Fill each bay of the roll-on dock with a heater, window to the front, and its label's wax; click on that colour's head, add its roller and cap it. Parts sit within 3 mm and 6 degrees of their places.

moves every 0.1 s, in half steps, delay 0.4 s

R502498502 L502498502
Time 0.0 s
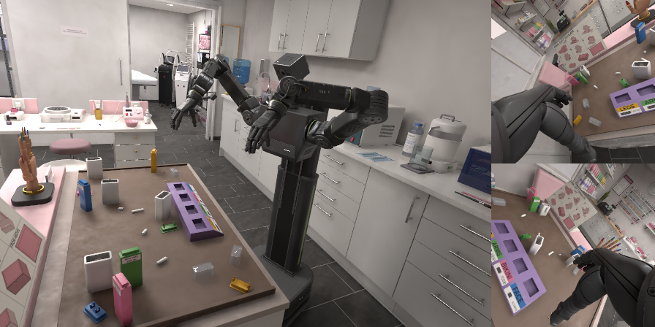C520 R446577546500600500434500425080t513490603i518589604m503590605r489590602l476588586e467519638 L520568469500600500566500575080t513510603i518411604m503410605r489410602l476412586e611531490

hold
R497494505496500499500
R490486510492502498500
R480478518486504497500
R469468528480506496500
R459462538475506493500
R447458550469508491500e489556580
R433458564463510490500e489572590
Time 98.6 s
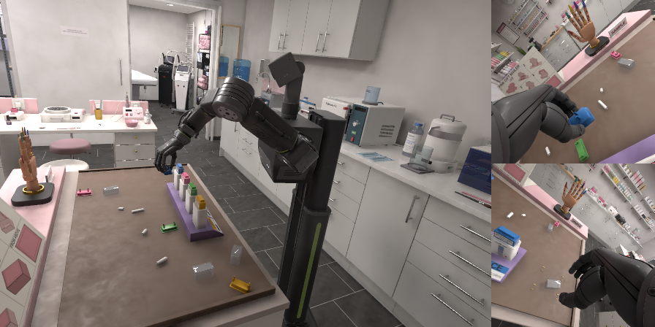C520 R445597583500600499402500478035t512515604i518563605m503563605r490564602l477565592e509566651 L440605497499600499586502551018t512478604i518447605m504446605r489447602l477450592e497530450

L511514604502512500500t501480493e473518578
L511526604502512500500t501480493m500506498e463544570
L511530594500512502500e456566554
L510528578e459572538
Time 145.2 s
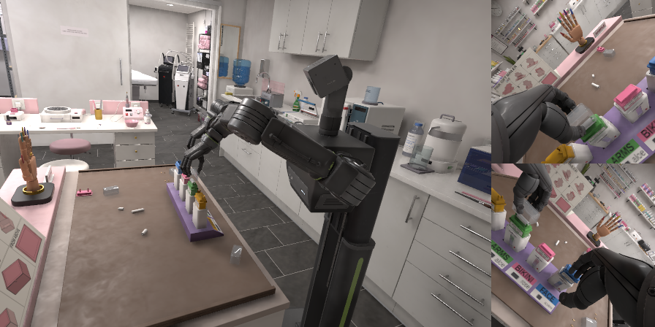C520 R463601537501600500413500450035t513515604i518563605m503563605r490564603l477566591e536570600 L465604490500600500593500537024t513480604i518443605m503443605r490444602l477445592e511540428

L504512499
L504512499
L502512498
L502512498
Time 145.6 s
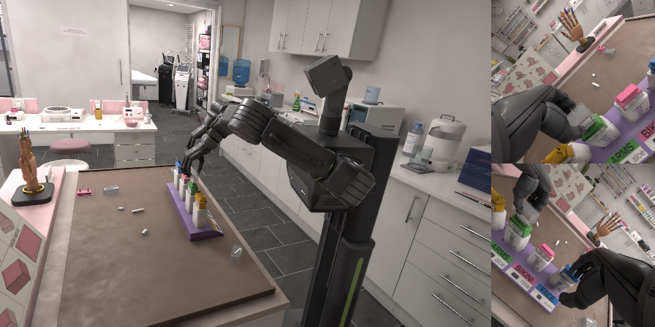C520 R463601537501600500413500450035t513515604i518563605m503563605r490564603l477566591e536570600 L465605489500600500592500539024t513480604i518443605m503443605r490444602l477445592e511540429

L502512498e494516499
L502512498
L502512498
L502514498
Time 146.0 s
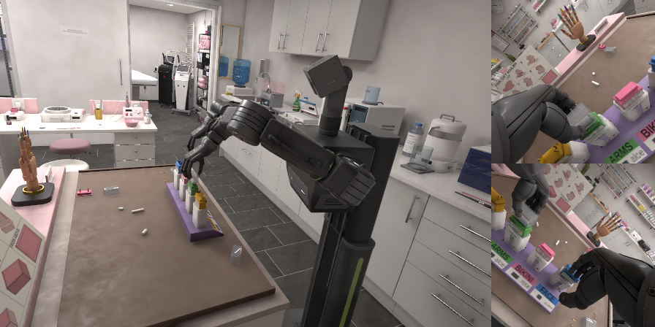C520 R463601537501600500413500450035t513515604i518563605m503563605r490564603l477566591e536570600 L465607490500600500592500540024t513480604i518443605m503443605r490444602l477445592e511541429

L502514498
L502514498t500483495m501504498
L502510498
hold
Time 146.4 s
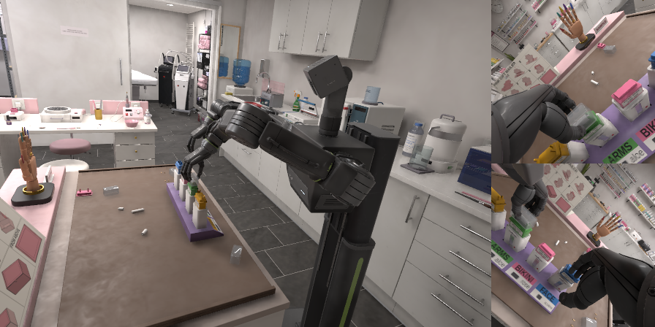C520 R463601537501600500413500450035t513515604i518563605m503563605r490564603l477566591e536570600 L465610490500600500592500540024t513480604i518443605m503443605r490444602l477445592e510543429

hold
hold
L503502496t500486496i499507498m500503499r500503499
Lt500495499i500503500m500501500r500501500
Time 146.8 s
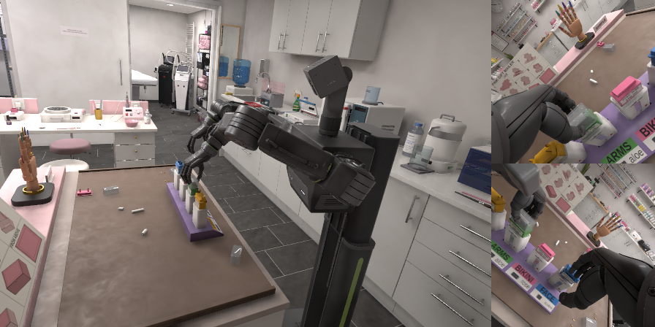C520 R463601537501600500413500450035t513515604i518563605m503563605r490564603l477566591e536570600 L465612490500600500592500540024t513480604i518443605m504443604r490444602l477445592e510544429

L502502498t500501500i500499500m500499500r500499500
L502502498t500501500l500498500
Lt500502500i500498500m500498500r500498500l500497500
L502496498t500502500i500498500m500497500r500497500l500496500
L504476499t500505500i500495500m500495500r500494500l500494500
L504452499t500506500i500494500m500494501r500492500l500489500e511474498
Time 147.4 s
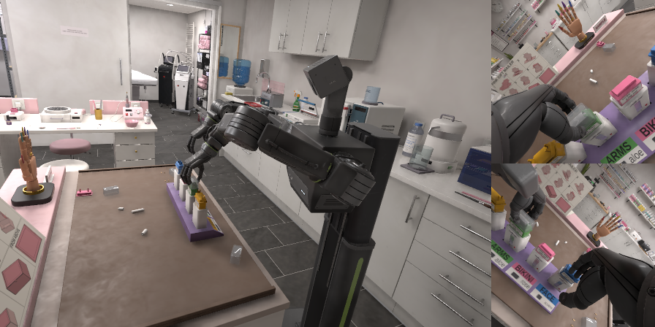C520 R463601537501600500413500450035t513515604i518563605m503563605r490564603l477566591e536570600 L465612490500600500592500540027t513481604i518441605m504442604r490443602l477444592e509545429

L504440499e515466499
L502444498t500502500e516464501
L502462498l500499499
Lm500499500
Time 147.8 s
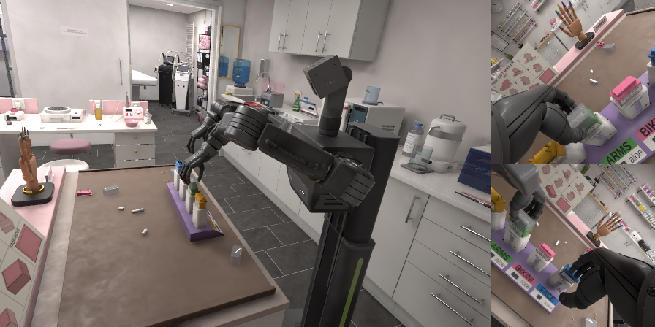C520 R463601537501600500413500450035t513515604i518563605m503563605r490564603l477566591e536570600 L465610490500600500592500540036t513486604i518437605m504437605r490437602l477437592e510543429

hold
hold
hold
B501498500
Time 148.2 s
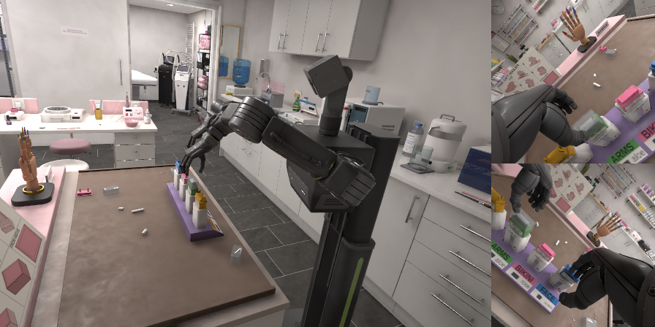C520 R463601537501600500413500450035t513515604i518563605m503563605r490564603l477566591e536570600 L465603490500600500592500540040t513488604i518435605m504435605r490434602l477432592e512539429

B502493500
B504485500
R502500502 B506476500
B509468500
B511461500
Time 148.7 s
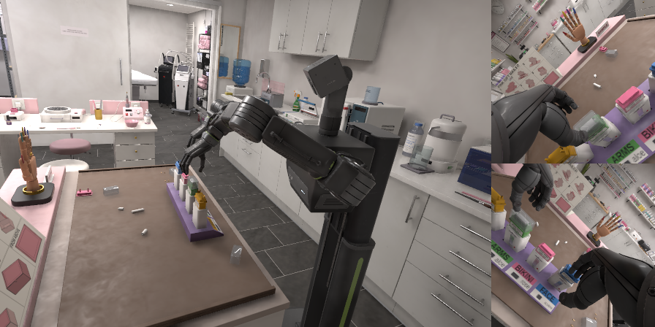C520 R463601537500600500413500450035t513515604i518563605m503563605r490564603l477566591e535570601 L465602490500600500592500540041t513488604i518435605m504434605r490434602l477432591e512538430

B512455500
B513450500
B514445500
B516442500
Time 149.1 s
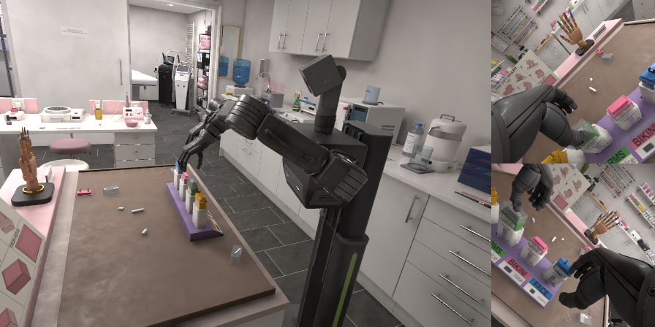C520 R459601545500600500413500450035t513515604i518563605m503563605r490564603l477566591e532570608 L461602498500600500592500540041t513488604i518435605m504434605r490434602l477432591e508539438

B516440500
B516440499
B516440499
B516442500
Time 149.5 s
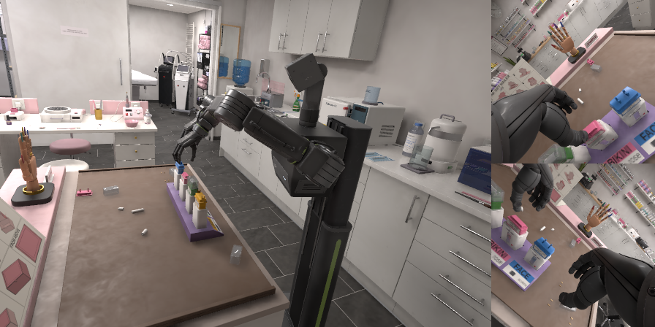C520 R448601567500600500413500450035t513515604i518563605m503563605r490564603l477566591e520570633 L451602520500600500592500540041t513488604i518435605m504434605r490434602l477432591e496538463

B515444500
L503498496 B514448500
B513453500
B511459500
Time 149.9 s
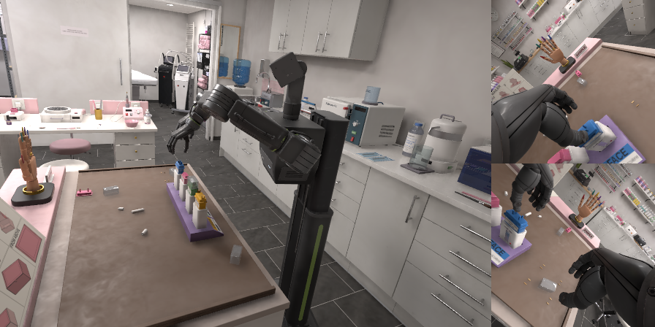C520 R436601591501600500413500450035t513515604i518563605m503563605r490564603l477566591e508570657 L439602544500600500592500539041t513488604i518435605m504434605r490434602l477432591e484538486

B509466500
B507473500
B505481500
B503489500
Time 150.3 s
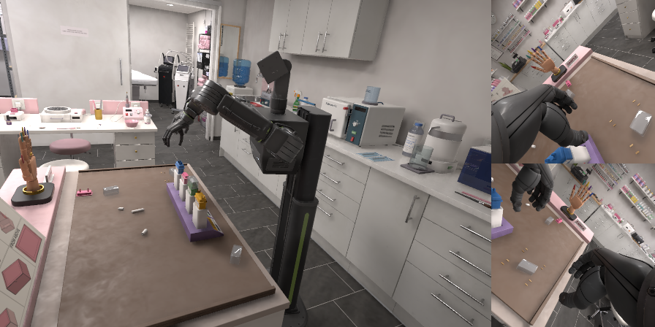C520 R426601611501600500413500450035t513515604i518563605m503563605r490564603l477566591e499570676 L429602564500600500592500540041t513488604i518435605m504434605r490434602l477432591e475538505

B501497498
B500500492
B500501483
B500500474
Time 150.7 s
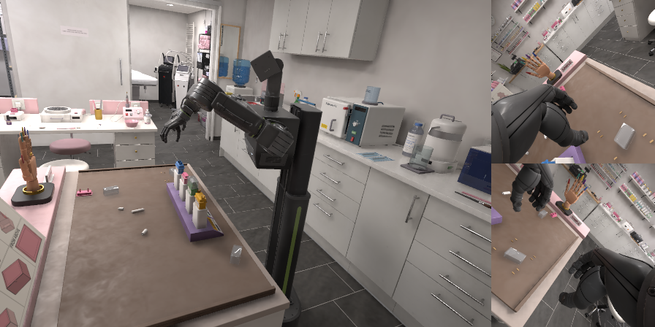C520 R422601621501600500413500450035t513515604i518563605m503563605r490564603l477566591e495570684 L424602574500600500592500540041t513488604i518435605m504434605r490434602l477432591e471538513

B500500464
B500500455
B500500447
B500500440
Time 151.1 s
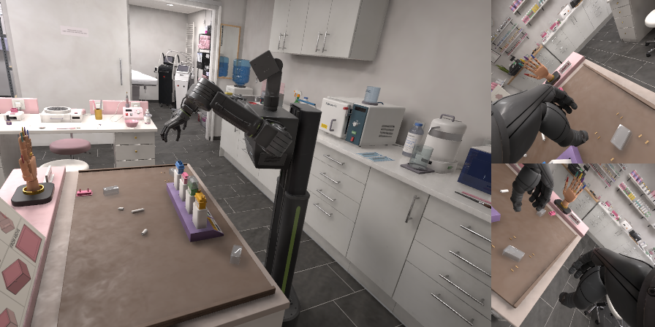C520 R424600624500600500412500453035t513515604i518563605m503563605r490564603l477566591e500570686 L425602577500600500593500537041t513488604i518435605m504434605r490434602l477432591e469538516

B500500433
B500500428
B500500423
B500500420
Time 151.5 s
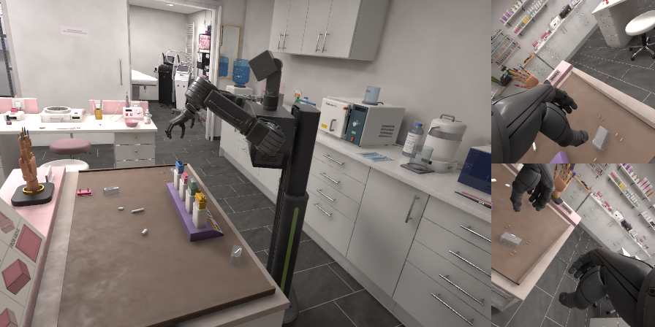C520 R432601639501600500407500464035t513515604i518563605m503563605r490564603l477566591e514570690 L427602592500600500597500526041t513488604i518435605m504434605r490434602l477432591e464538525

B500500417
B500500416
B500500416
B500500418
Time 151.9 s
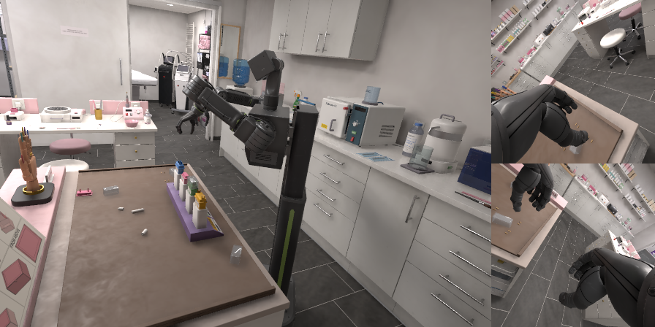C520 R453601664500600500401500487035t513515604i518563605m503563605r490564603l477566591e549570694 L437602619500600500600500502041t513488604i518435605m504434605r490434602l477432591e457538548

B500500420
B500500423
B500500427
B500500433
